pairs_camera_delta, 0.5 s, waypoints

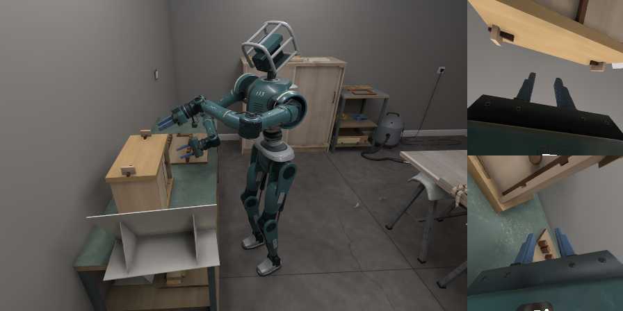R -305 -15 1468, -94 34 6, -33 -87 -36, 40. L -329 -133 1153, -87 49 -2, 28 47 -84, 38. Base. Camera 840, 0 -87 -49

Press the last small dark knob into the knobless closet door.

R: position x=-47 y=-81 z=+171 rotation rx=-6.0 ry=+24.4 rz=-17.0 | L: position x=+0 y=+0 z=+0 | base forward=+0 left=+0 turn_left=+0.0
